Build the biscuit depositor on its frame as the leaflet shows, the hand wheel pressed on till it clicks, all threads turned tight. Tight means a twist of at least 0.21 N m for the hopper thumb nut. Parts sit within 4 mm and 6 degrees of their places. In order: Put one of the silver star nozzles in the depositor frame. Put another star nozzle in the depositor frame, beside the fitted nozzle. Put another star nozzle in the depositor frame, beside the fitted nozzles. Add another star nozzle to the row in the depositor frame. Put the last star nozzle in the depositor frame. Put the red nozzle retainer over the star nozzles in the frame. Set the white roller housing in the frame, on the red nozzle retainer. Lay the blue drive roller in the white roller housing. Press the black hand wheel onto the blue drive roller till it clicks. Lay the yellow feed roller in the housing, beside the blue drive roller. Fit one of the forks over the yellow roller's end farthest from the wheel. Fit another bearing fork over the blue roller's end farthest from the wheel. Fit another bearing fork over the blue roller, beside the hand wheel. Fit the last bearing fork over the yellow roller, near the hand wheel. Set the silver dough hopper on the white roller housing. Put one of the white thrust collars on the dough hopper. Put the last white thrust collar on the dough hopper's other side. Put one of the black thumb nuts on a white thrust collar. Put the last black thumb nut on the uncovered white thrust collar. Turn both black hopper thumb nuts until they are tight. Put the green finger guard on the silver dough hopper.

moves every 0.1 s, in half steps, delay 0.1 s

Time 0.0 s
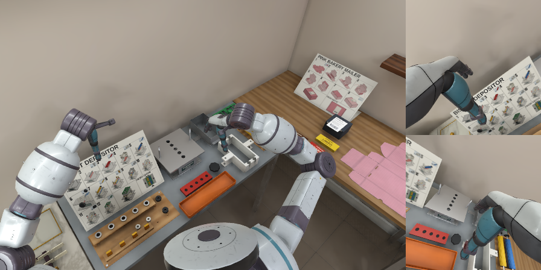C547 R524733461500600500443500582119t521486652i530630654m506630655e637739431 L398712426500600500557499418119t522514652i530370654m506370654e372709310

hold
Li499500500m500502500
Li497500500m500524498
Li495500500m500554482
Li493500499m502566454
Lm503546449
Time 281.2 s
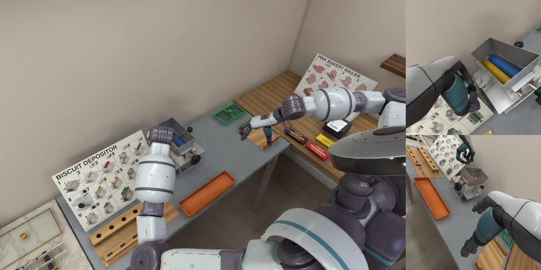C547 R573743471500600500405500531112t521491653i533621656m509625655e713683476 L458752458501600500554499416012t525465633i526421636m509444579e472737325

L489514554500474502500
L494534529501486504500
L497536506
L500520498t501492497i502509496
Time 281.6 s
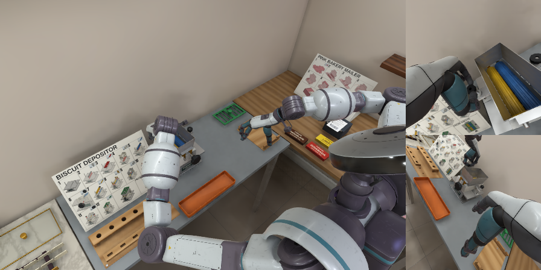C547 R573743471500600500405500531112t521491653i533621656m509625655e713683476 L456756467501600499567499426012t525465633i526421636m509444579e475736339

Lt500495498i501506497m500500499
Lt500496498i500505497
hold
Li501505498
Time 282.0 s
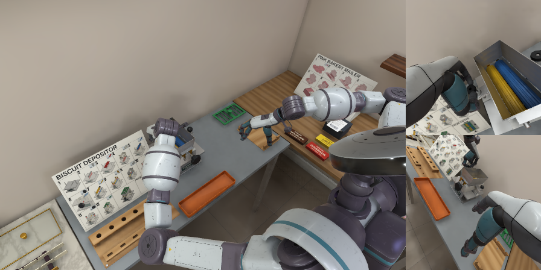C547 R573743471500600500405500531112t521491653i533621656m509625655e713683476 L456757467500600500567500426012t524465633i526421635m509444578e475737338

hold
L499504506
L499508510498500502500
L501508508
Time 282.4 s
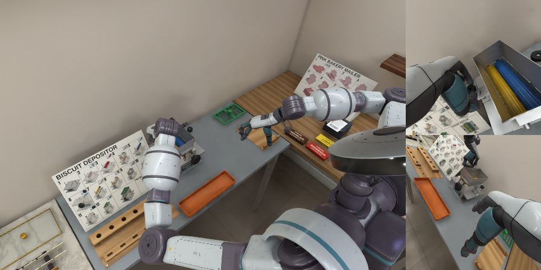C547 R573743471500600500405500531112t521491653i533621656m509625655e713683476 L456758468500600499567500426012t524465633i526421635m509444578e476737339

L501508504
L500506500
L500506498
L500506498
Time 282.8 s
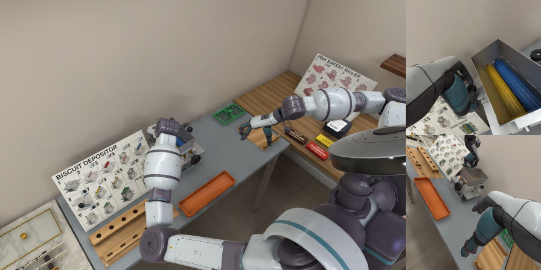C547 R573743471500600500405500531112t521491653i533621656m509625655e713683476 L456759469499600499567500426012t524465633i526421635m509444578e476737340

L500508500
L500510500i501506497
L500512500t501495499i501507497
Lt500497500i500505498
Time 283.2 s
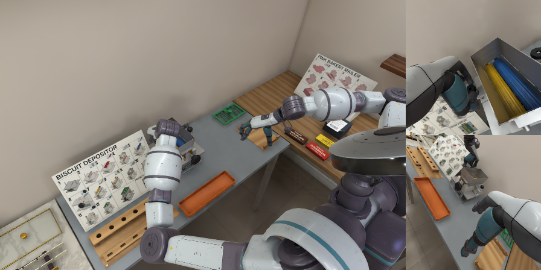C547 R573743471500600500405500531112t521491653i533621656m509625655e713683476 L456761469499600499567500426011t525465633i526421635m509444578e476738339

hold
L500500500i501505498
Lt500496499
hold
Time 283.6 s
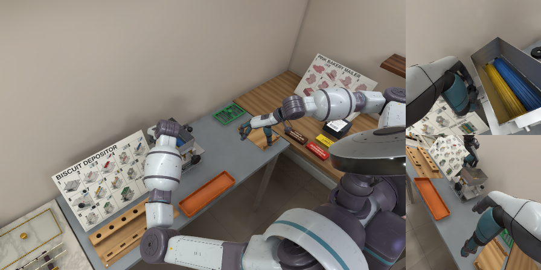C547 R573743471500600500405500531112t521491653i533621656m509625655e713683476 L456761469499600499567500426012t524465633i526422635m509444578e476738339

L500506500
L500512500
hold
hold
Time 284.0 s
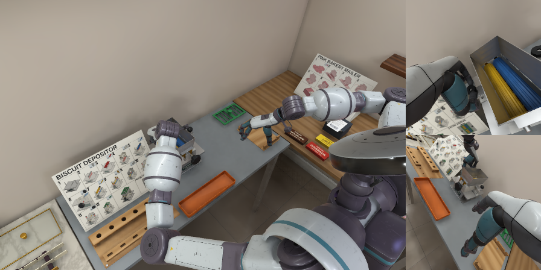C547 R573743471500600500405500531112t521491653i533621656m509625655e713683476 L456762469499600499567500426012t525466634i526422635m509444578e477738339

Lt500494497i501506497
Lt500495498i500505498
Lt500494498i501506498
Rt500499500i499506498m499492500
Rt500498500i495507498m498465492
Rt500496499i492508497m498438467
Rt500496499i492507497m500444448
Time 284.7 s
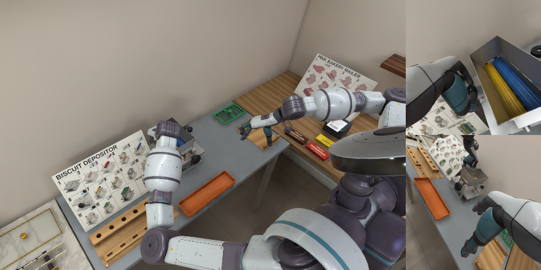C547 R573743471500600500405500531106t521490653i531623656m508611653e713683476 L456762469499600499567500426012t525465634i526422635m509444578e477739339

Ri493504498m501469455
Rm501491476
Rm501497491
Rm500500493
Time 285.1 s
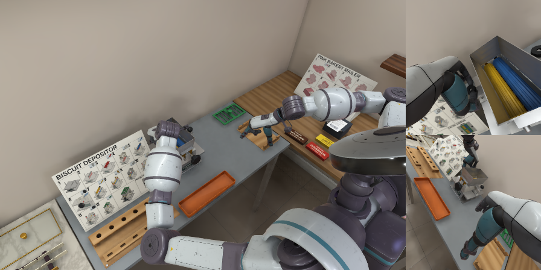C547 R573743471500600500405500531085t521486652i521629653m508554598e713683476 L456762469499600499567500426012t525465634i526422635m509444578e477739339

R496500503t500506502i500498501 Lt500496498i500504498
R477504507500504502500t500508501i500495501 Lt500498499i500502499
R452506515503508506500i500496501 Lt500501500i500499500
R425512524505510507500i500497501
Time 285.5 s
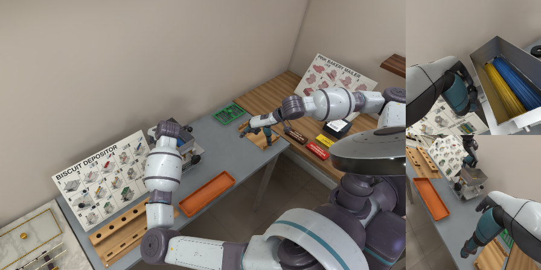C547 R571743472499600500405499532079t521491653i521626654m508555593e712684477 L456762469499600499567500426012t525465634i526421635m509444578e477739339

R407514531505512509500i500498501e418530537 Lt500502500i500499500
R399514532505514509500 Li500499500
R397512532508514511500 Lt500504500i500497500
R399512530508514513500i500499500 Lt500508502i499492500m500501504
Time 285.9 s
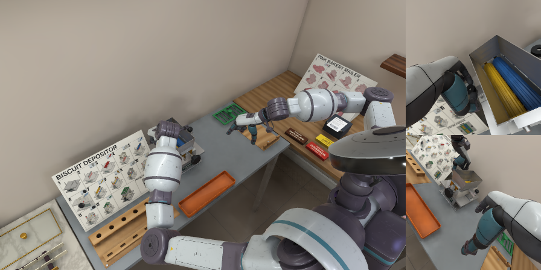C547 R553746478494600503409493540074t521494653i521623655m508555593e695690485 L456763469499600499567500426015t525467634i526420635m509444578e477739339

R399512530508514513500 L500500500t500511501i499490500m500502509
R399514530508514513500e409536516 Lt498509505i498489503m500501510
R399516532508514511500e409534512 Lt496508510i497489509m500500509
R399514532508514511500e408536506 Lt497508514i497490513
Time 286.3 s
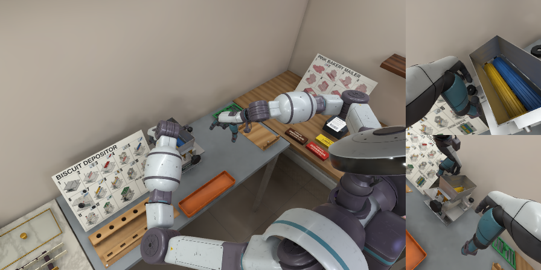C547 R528749485485599509415483550074t521494653i521622655m508555593e671700490 L456762469499600499567500426032t524479638i524408637m509446588e477739339

R399514530508514513500e409538500 L500500498t499507513i498491515m500500504
R401514530508514513500e411536496 L508496487509506505500t502510508
R409516527508514511500e416536493 L515490476518514512500t502509503i500490504
R434520519507510509500e440530492 L518484467525518517500t501510501i500489501
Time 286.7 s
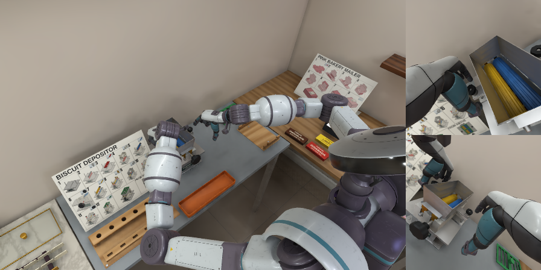C547 R509751491480597514421476556074t521494653i521622655m508555593e656706490 L457762468497600501566502425048t522489652i521396654m509446592e477739337

R463524509 L519482465526518517500t499511500i500487500
R486518504 L520486467522518513500t499512500i500489500
L519488475518514512500t499508500
R503502504 L511494488511508507500t499503500
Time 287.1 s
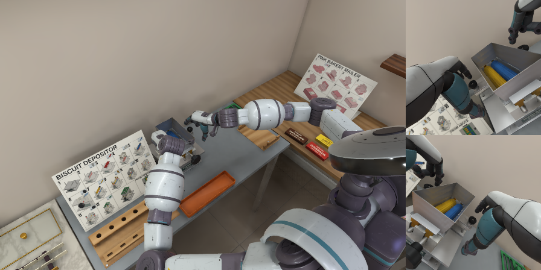C547 R499755494477596517424471559074t521494653i521622655m508555593e647710489 L460759462487597519554523419069t522503653i521381655m509446593e475744320

L504500497
hold
L498502500
hold
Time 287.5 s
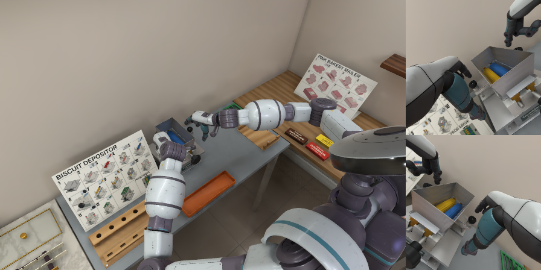C547 R499756494477596517425471559074t521494653i521622655m508555593e647710489 L461758461485596524550528418074t521506653i521378654m509446593e476745315

hold
R508520499 L509514495502500500500
R516538498 L519528489
R532536496 L532528482e507514477
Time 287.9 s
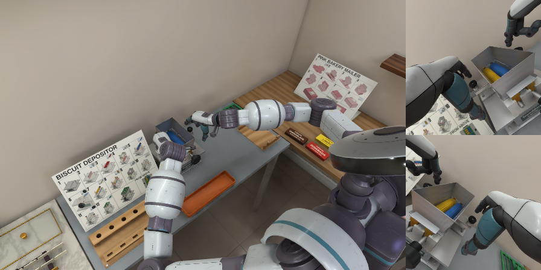C547 R500757494477596518425471559074t521494653i521622655m508555593e648711488 L462758460485596525550529418074t521506653i521378654m509446593e476745315

R543510492 L539506476
R548502479 L540502464i500506502
R542502464500500500500i501493502 L528502454i500510503
R518502451i502492502e508504499 L499502452i499512503
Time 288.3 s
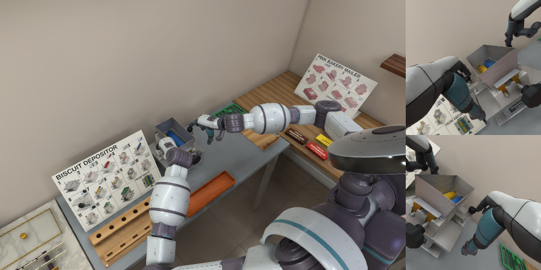C547 R509761492476596518425470559076t521494653i520627653m508555593e657714487 L470761455485596525550530418077t521506653i522371653m509446593e478748307

R488500453i502494501e482504500 L475502461i499510502
R462500473i500499500e462506499 L458504486
R453502498i499502500e456504500 L453502512i500498500
R461500524 L469500537i500496499
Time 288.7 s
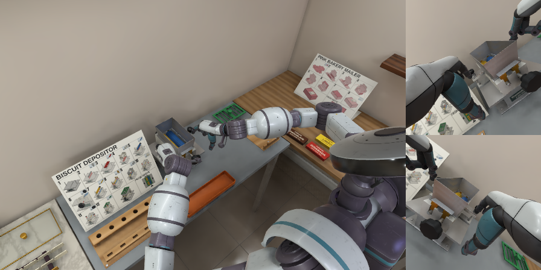C547 R505761484476596518425470559072t521494653i522618655m508555593e651715487 L465762448485596525550529418071t521506653i521382655m509446593e476746303

R475502542i500507499 L490500548
R499502549i498508498 L516500544i501495499
R524502545i497507497 L539502533i503491499
R546502528i496504498 L558502514i504494499
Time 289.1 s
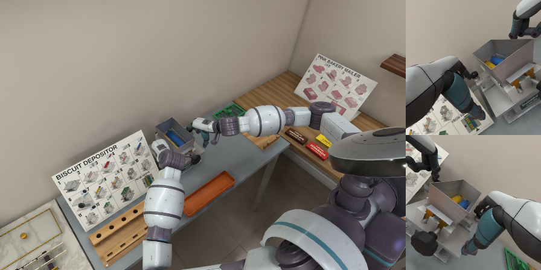C547 R500761489477596518424471558075t521494653i525624655m508555593e650714488 L461762454485596525552529420074t521506653i518377654m509446593e477747310

R557502504i495498500e547492502 L561500488i506504502e502504484
R549502473i496491502 L539502462i506511504
R522502453i498488503 L507504451498504500500i504511504
R486500456i500493502 L471502462i500506502
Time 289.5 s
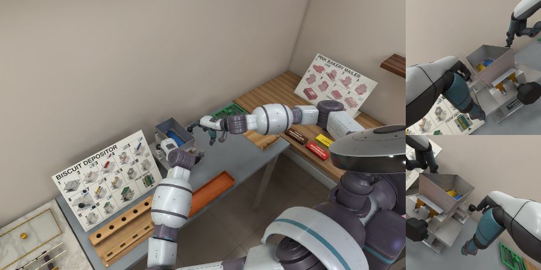C547 R510761491476595518425470559076t521494653i520627653m508555593e657713488 L471762454484596525550530419076t521506653i523373654m509446593e478748307

R462500473i501498501 L453502484i498501500
R456504502i502500500 L457506514
R461502524e462496501 L471502536
R478500543i501507499 L494498547i499499500
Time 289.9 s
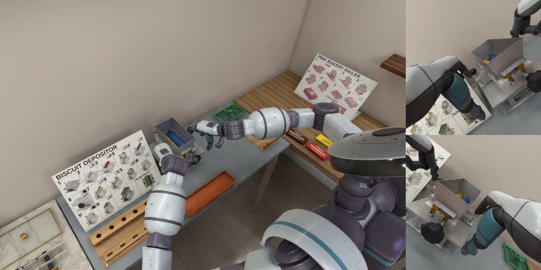C547 R504761484477596518425470559071t521494653i521616656m508555593e651716487 L463762449485596525550529418073t521506653i522379655m509446593e476746303

R499502551i499510498 L516500546i501495499
R526504543i497509498 L539502531i503491498
R546504530i496505498 L559502516i504492498
R557502502i495498500 L561502490i506502501
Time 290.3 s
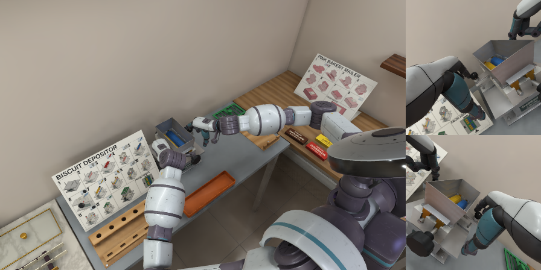C547 R501761490477596518424471558077t521494653i525628654m508555593e650714488 L462762455485596525553529420076t521506653i518373653m509446593e477747310

R551502473i496491502e534500499 L543504462i506510504e497498462
R520504455i498489503 L505506451i504510504
R484500456i500493502 L470502460i500507502
R460502473i501498501 L454502486i498502500
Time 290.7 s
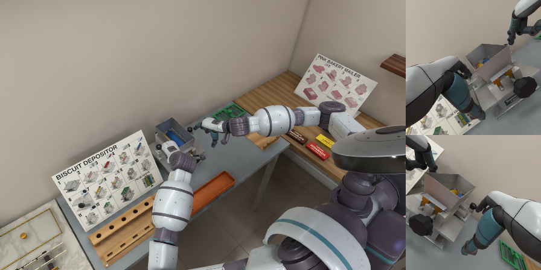C547 R511762488476595518425470559075t521494653i520624654m508555593e658714487 L471762451484595525550530419074t521506653i524376654m509446593e477748305

R456504500 L456504514
R463502525i502502499 L475502538
R476502546i501507498e480490505 L495500549i499498500
R501502550i499508498e507486505 L518502544i501494499
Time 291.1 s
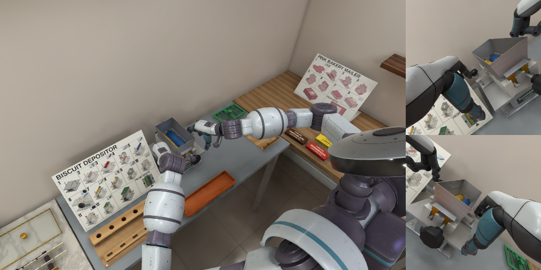C547 R501762486476596518424471559071t521494653i523617656m508555593e648715487 L461762452485596525550529419071t521506653i519384655m509446593e476746307

R526502545i497508498e529488504 L539502533i503492499
R548502526i496505498e545492502 L558502512i504495500
R559502500i495498500e546498500 L561502486i506504502
R547502471i496491502e532504498 L537502459i506512505
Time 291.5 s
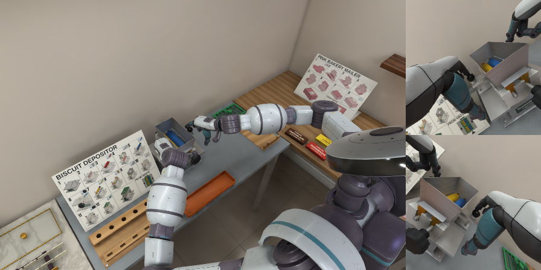C547 R505762493477596518424470558080t521494653i522634651m508555593e656713488 L467762456485596525551530419080t521506653i519366651m509446593e478748309

R520502453i498488504 L505504449i504513504
R484500458i500492502 L471502464i500507502
R460500475i501497501 L454504488i498501500
R456506504i502500500 L458506516
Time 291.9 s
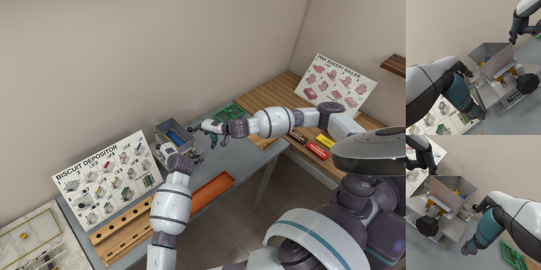C547 R509761485476595518425470559074t521494653i519622655m508555593e656715487 L469762448484595525550530419073t521506653i524379655m509446593e477747303

R461502524 L471500536i498499499e492490529
R475494538i501507499 L490492544i499497499e495492541
R486488544i499508498 L502488544
R494478541i498507498 L508478541i503490498
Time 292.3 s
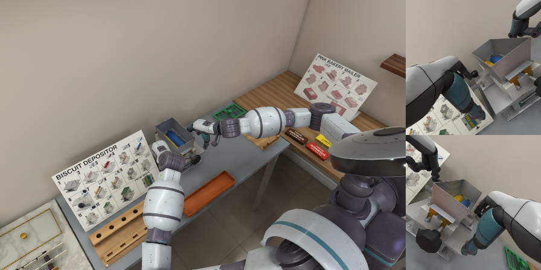C547 R500762487477596518424471559072t521494653i524618656m508555593e648715487 L461762453485596525551529419070t521506653i519385656m509446593e476745307

R498478533i497505498 L513476537i504493499
R500484518i499500500 L507484519i502498500
Ri500498501 Li500502500
Ri500497501 Li499503501
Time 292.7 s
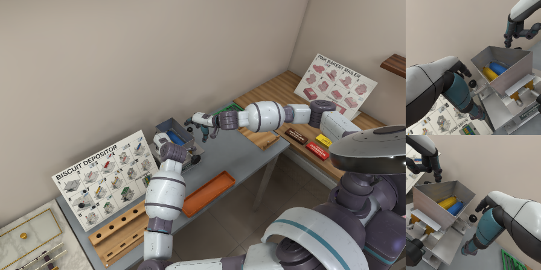C547 R500757494477596517425471559075t521494653i521625654m508555593e648713488 L462758460485596525550529418075t521506653i522375654m509446593e475744314

hold
Li500501500
hold
R503502504 L502500502
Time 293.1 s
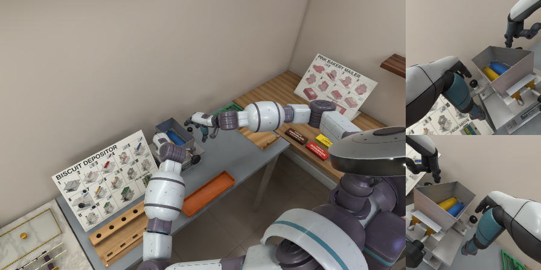C547 R499757494477596518425471559074t521494653i521622655m508555593e647713488 L461758459485596525550529418074t521506653i521378655m509446593e475744314

L502500502
hold
hold
hold
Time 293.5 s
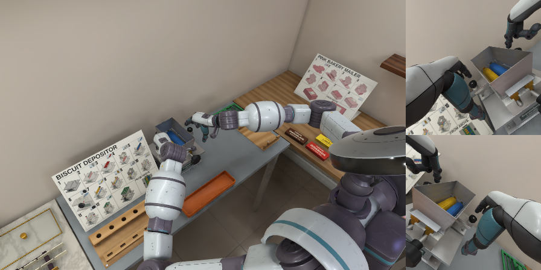C547 R499757494477596518425471559074t521494653i521622655m508555593e648713488 L462758460485596525550529418074t521506653i521378654m509446593e475744314

hold
R506518501e506500501 L506516497
R516532500 L513530494
R532528498 L528528486
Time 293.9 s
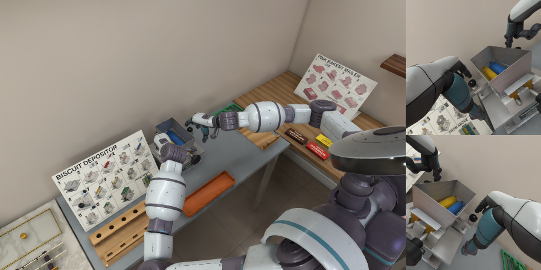C547 R501761494477596518425471559074t521494653i521622655m508555593e649713488 L463761459485596525550529418074t521506653i521376654m509446593e476746313

R544508494 L540508480
R548502479i500496501 L540502466i500506502
R542502464i501493502 L528502452i499509503
R516500451i502493502 L499500450i499510503e492490455
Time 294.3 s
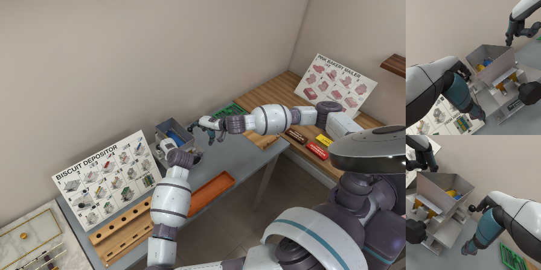C547 R509762492476595518425470559076t521494653i520626653m508555593e656714488 L470762455485596525549529418076t521506653i523373654m509446593e478748310

R488498455500498498500 L473500461
R464500473i500501500e462500501 L458500488i500500499
R455506498 L455506512i500498499
R461504522 L468502535i500497499
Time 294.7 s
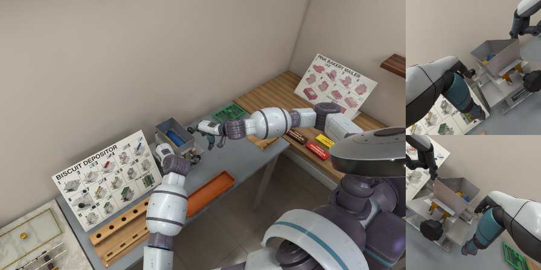C547 R505762484477596518424471559071t521494653i522616656m508555593e651715487 L463763449485596525550529418073t521506653i521380655m509446593e476746303

R473500542i499507498 L488498546
R497500551i498508497 L516500544i501494499
R523500547i496509497 L539500535i503491499
R546500530e541488505 L559502516i504493499
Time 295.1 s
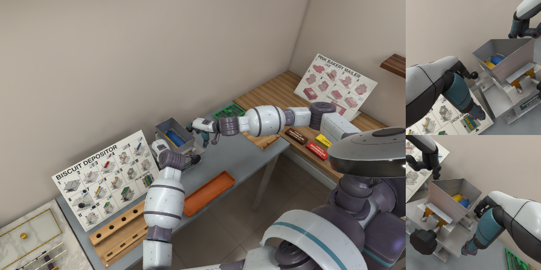C547 R500763489477596517423471557074t521494653i526623655m508555593e649715487 L461762454485596525552529420074t521506653i518377654m509446593e476746308

R559498506i495499500e547492502 L561500490i506503502
R549500475i495491502e534502497 L539502462i506510504
R522500453i498488503e512510496 L507504451i504512504
R484498456i500493502e482510498 L471502462i500506501
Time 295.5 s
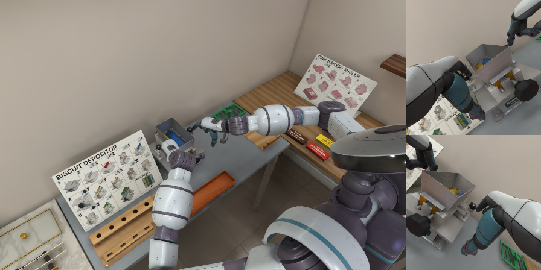C547 R511763490476596517424471559076t521494653i519626653m508555593e658713488 L471762452484596525550530419075t521506653i524375654m509446593e478749308

R460500473i502497501e461510497 L453504484i498501500
R454504502i502500501e455506498 L456504514
R461502524e462500499 L471500536i498499500
R480502543i501507499e482494502 L496500547
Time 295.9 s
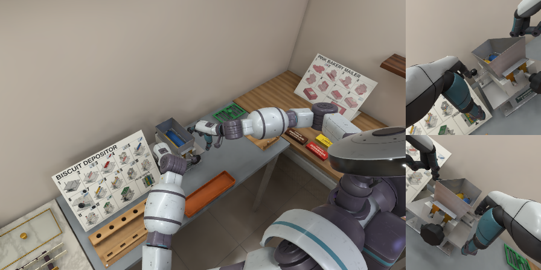C547 R502762485477596517424471558071t521494653i523617656m508555593e649715487 L461762451485596525550529419072t521506653i520382656m509446593e476746304

R499500551i499508498e505490503 L517502548i501495499
R524502545i497507497e529490504 L539502533i503493498
R547502532i496505498 L558502514i504496499
R557502502 L556504484i506505502
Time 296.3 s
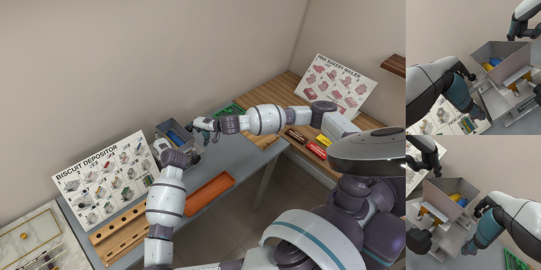C547 R504763493477596517423471558079t521494653i524633651m508555593e653713488 L465763457485596525551529419079t521506653i518367651m509446593e478748311

R551500471i496490502 L539502458i505511504e497498462
R520502451i498488503 L505504451i503512504e490488455
R486500454i499492502 L472502459i500507502
R460500475i501498501 L456502488i498501500
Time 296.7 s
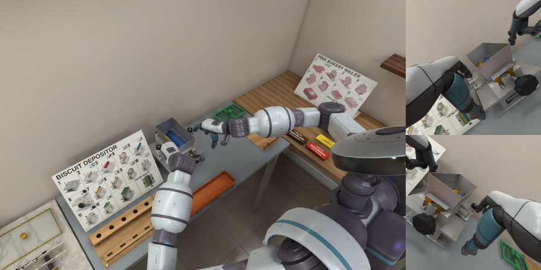C547 R511762487476595518425470559074t521494653i520623654m508555593e658714487 L470762449484595525550530419073t521506653i524378655m509446593e477748305

R456506500 L456506514
R463502525i502503500e464496503 L473502538
R478500543i500506499e480488505 L492500547i500496499
R501500550i499508498 L518500544
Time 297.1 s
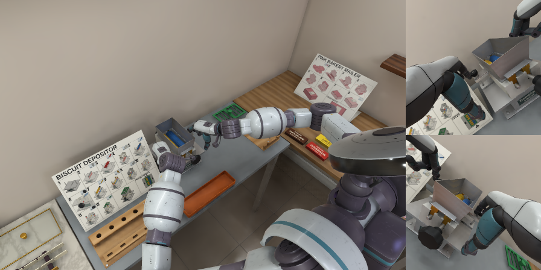C547 R501763486477596517424471558071t521494653i524617656m508555593e649716487 L461763452485596525550529419071t521506653i519384655m509446593e476746304

R526502545i497508498 L541500533i503492499
R548502530i496508497 L558502512i504495500
R560500510i492502498 L561502486i506505503
R553500487i488493501 L537502463i506511504
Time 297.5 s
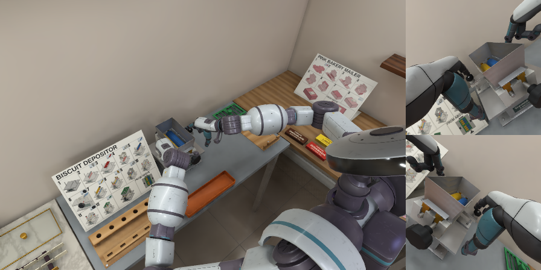C547 R506762492477596518423471557080t521494653i525635651m508555593e655713488 L468762455485595526551530419079t521506653i520367651m509446593e478748309

R527506462i493488503 L508504455i504513504
R488506459i497487503e482508498 L473506465i501509502e485482464
R460502473i501493502e460504499 L454506486i498503501
R454500500i503499501e456502500 L454502514i497499500
